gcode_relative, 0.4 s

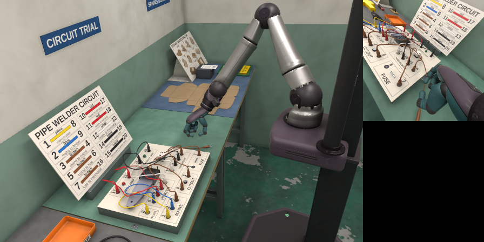R 474 123 869, -14 19 -97, 82 57 -1, 10, tips 17 29 106, 17 65 108, 6 44 75, -10 40 66, -22 39 60. Base. Camera -59 1083 1591, 46 -73 -50, -86 -50 -7

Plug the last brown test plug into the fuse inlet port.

G91 G1 X3.7 Y-13.6 Z-34.5 A0.4 B-0.1 C0.0 S9.7
